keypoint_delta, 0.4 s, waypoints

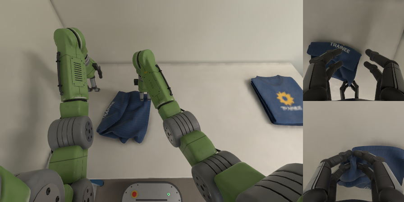R -31 650 473, -1 100 1, 0 1 -100, 1, tips 19 -10 144, 18 7 143, -18 10 144, -18 -10 144. L -274 542 478, 0 99 14, 0 -14 99, 57, tips 18 36 146, 18 -36 147, -18 -36 147, -18 36 147. Base. Head 0 56. Camera 742, 0 83 56, 100 0 0

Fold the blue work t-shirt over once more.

R517491500501500495501500504t500520489i500473484m500469482r500531482 L501500499499499505498500497t500500500i500501500m500500500r500499500 B500500500 E499500
